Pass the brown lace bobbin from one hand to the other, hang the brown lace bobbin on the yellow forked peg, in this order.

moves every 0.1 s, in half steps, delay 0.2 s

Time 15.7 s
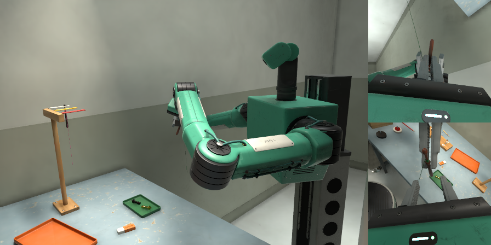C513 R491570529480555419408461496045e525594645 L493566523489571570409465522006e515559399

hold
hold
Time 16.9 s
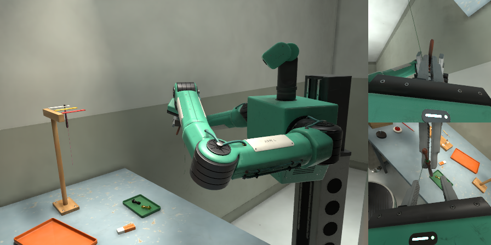C513 R491570529480555419408461496045e525594645 L493566523489571570409465522006e515559399

hold
hold
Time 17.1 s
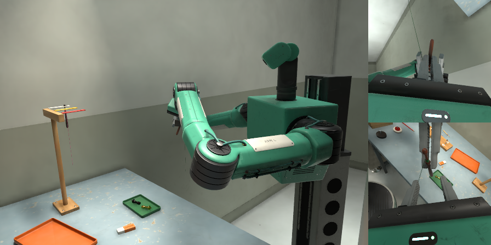C513 R491570529480555419408461496045e525594645 L493566523489571570409465522006e515559399

hold
hold
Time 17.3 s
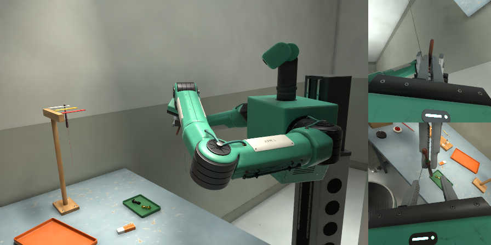C513 R491570529480555419408461496045e525594645 L493566523489571570409465522006e515559399

R498504484498498501500
R492510471496498499500
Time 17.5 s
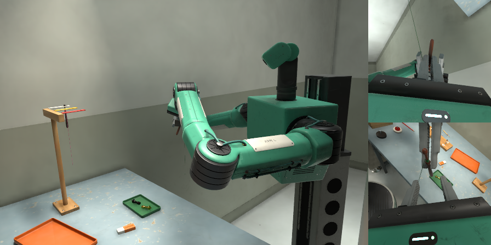C513 R491570529480555419408461496045e525594645 L493566523489571570409465522006e515559399

R491514465496498499500
R494512469496498501500
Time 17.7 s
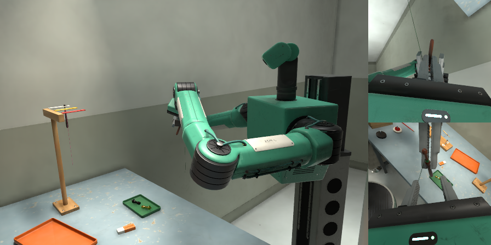C513 R491570528480555419408461496045e524594644 L493565523489571570409465522006e515559399

R497510474
R499508480
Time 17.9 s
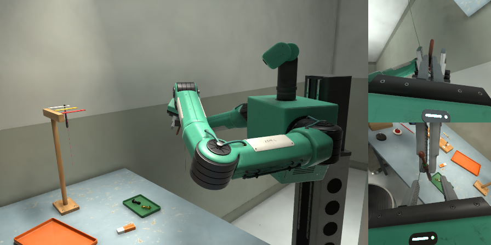C513 R489572524481553418408461496045e522597641 L493566523489571570409465522006e515559399

R501504487
hold
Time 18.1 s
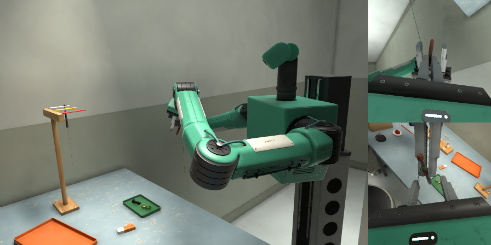C513 R489573522481552417408461496045e520598639 L493566523489571570409465522006e515559399

hold
R502498499500500500460
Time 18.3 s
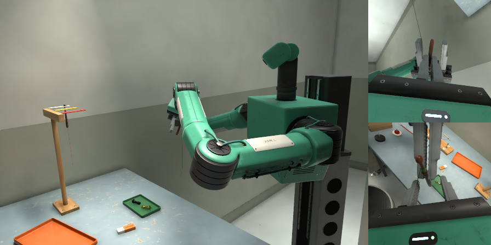C513 R489574520481553417408461496045e520599638 L493566523489571570409465522006e515559399

R502498499500500500460
R502498499500500500460
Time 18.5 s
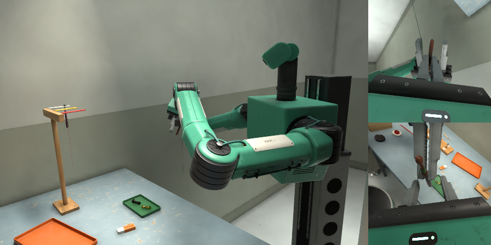C513 R489574520481552417408461496045e520599638 L493566523489571570409465522006e515559399

R503498497500500500478
hold
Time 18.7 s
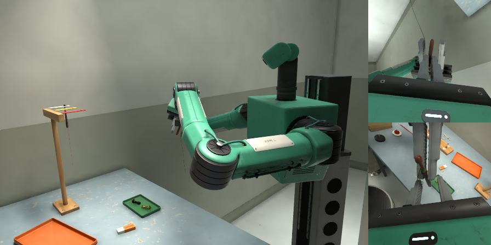C513 R489574520481552417408461496022e520599638 L493566523489571570409465522006e515559399

hold
hold
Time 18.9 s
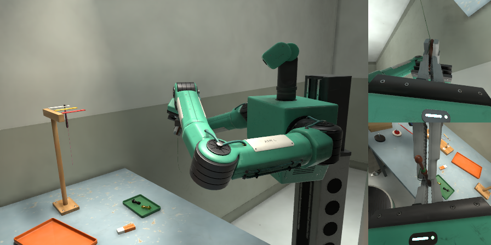C513 R489574520481552417408461496008e520599638 L493566523489571570409465522006e515559399

hold
hold
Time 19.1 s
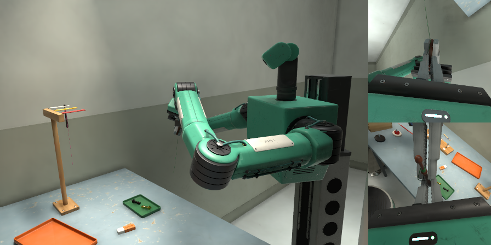C513 R489574520481552417408461496008e520599638 L493565523489571570409465522006e515559399

hold
hold
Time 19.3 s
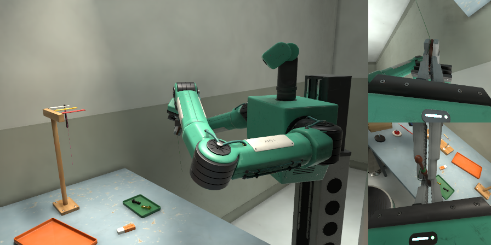C513 R489574520481552417408461496008e520599638 L493565523489571570409465522006e515559399

hold
hold
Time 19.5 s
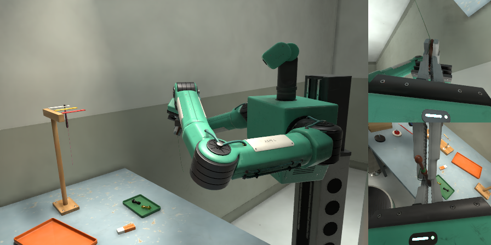C513 R489574520481552417408461496008e520599638 L493565523489571570409465522006e515559399

hold
L502500499
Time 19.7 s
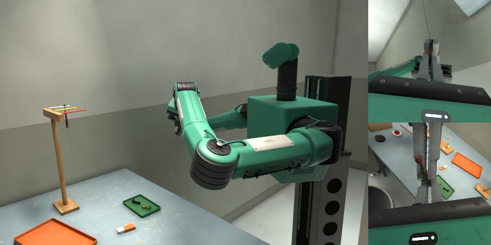C513 R489574520481552417408461496008e520599638 L493565523489571570409465522006e515559399

hold
hold
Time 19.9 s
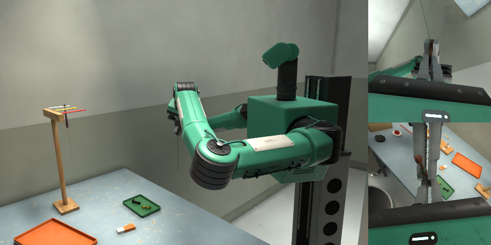C513 R489574520481552417408461496008e520599638 L493565523489571570409465522006e515559399

hold
hold
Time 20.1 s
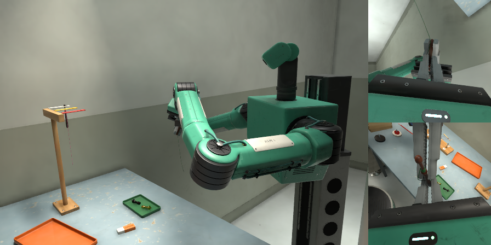C513 R489574520481552417408461496008e520599638 L493566523489571570409465522006e515559399

hold
hold
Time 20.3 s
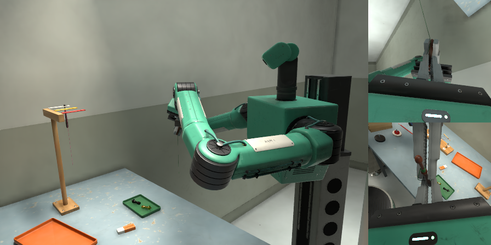C513 R489574520481552417408461496008e520599638 L493566523489571570409465522006e515559399

hold
L502498499500500500529
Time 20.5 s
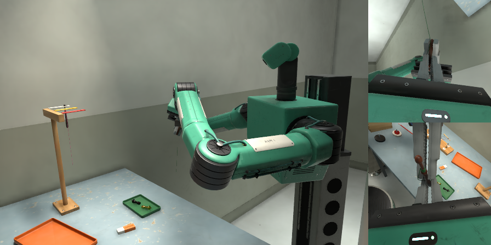C513 R489574520481552417408461496008e520599638 L493566523489571570409465522006e515560399

hold
R502498499
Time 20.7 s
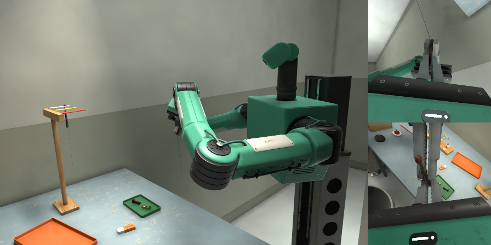C513 R489574520481552417408461496008e520599638 L493566523489571570409465522006e515560399

hold
L505494495
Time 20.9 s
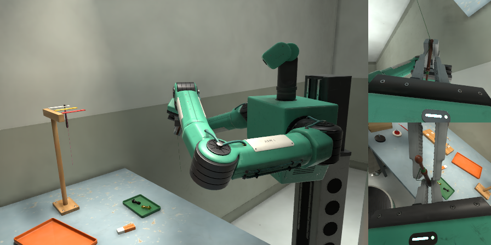C513 R489574520481552417408461496008e520599638 L493566523489571570409465522031e515559399

L508482481
R495498497500502500500 L511470464
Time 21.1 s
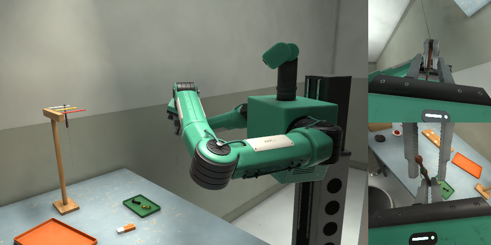C513 R489574520481552417408461496008e520599638 L493566523489571570409465522035e514559399

R474494496499508496500 L519466445
R449490495500514492500 L524468436
